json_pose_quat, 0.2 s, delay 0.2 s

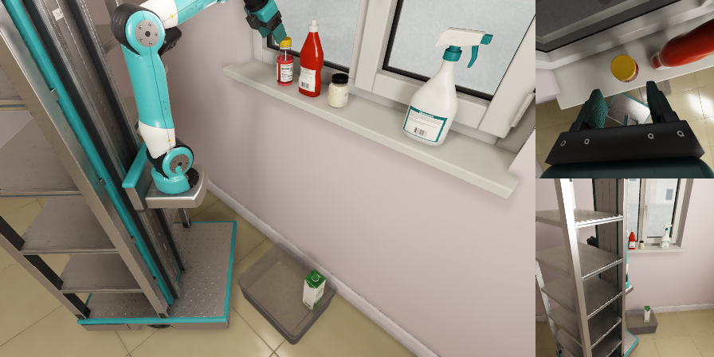R 548 165 1155, 40 30 -87, 60 -80 0, 62. Camera 540 -821 1452, -2 74 -67, 100 0 -3
{"arm": {"position": [0.548, 0.165, 1.155], "rotation": [0.081, -0.916, -0.308, -0.244], "gripper": 0.062}}

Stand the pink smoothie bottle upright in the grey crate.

{"arm": {"position": [0.574, 0.180, 1.124], "gripper": 0.059}}
